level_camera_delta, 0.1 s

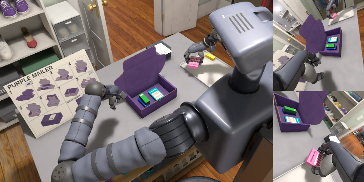R 252 893 1039, 0 100 0, -95 0 32, 49, tips 16 14 124, 21 78 125, 4 79 125, -13 79 122, -28 90 109. L -165 814 693, 0 100 0, -25 0 -97, 29, tips 15 -25 125, 21 -69 125, 4 -68 125, -12 -69 122, -28 -71 110. Base. Camera 988, -6 73 68, 100 8 0

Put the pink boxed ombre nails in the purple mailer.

R474497479499472500485t500518497i500490499m500494499r500497500l500500500 L500500500500500500501t500500500i500500500m500500500r500500500 B500500500
